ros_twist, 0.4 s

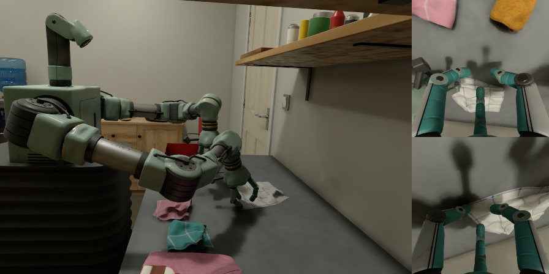R 623 29 26, 34 22 -91, 55 74 38, 42, tips 0 -29 146, 25 15 147, -25 15 147. L 509 129 113, 5 -1 -100, -64 77 -4, 41, tips 0 29 147, 25 -14 147, -25 -14 147. Base. Camera 386 -899 443, 10 98 -20, 100 -9 4

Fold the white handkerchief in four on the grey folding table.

right_twist: {linear: {x: -0.011, y: -0.022, z: -0.003}, angular: {x: 0.00, y: 0.00, z: 0.00}}
right_gripper: {position: 0.042}
right_thumb: {thumb_x: 0.000, thumb_y: 0.000, thumb_z: 0.000}
right_index: {index_x: 0.000, index_y: 0.000, index_z: 0.000}
right_middle: {middle_x: 0.000, middle_y: 0.000, middle_z: 0.000}
left_twist: {linear: {x: 0.000, y: 0.000, z: 0.000}, angular: {x: 0.00, y: 0.00, z: 0.00}}
left_gripper: {position: 0.042}
left_thumb: {thumb_x: 0.000, thumb_y: 0.000, thumb_z: 0.000}
left_index: {index_x: 0.000, index_y: 0.000, index_z: 0.000}
left_middle: {middle_x: 0.000, middle_y: 0.000, middle_z: 0.000}
cmd_vel: {linear: {x: 0.000, y: 0.000}, angular: {z: 0.000}}
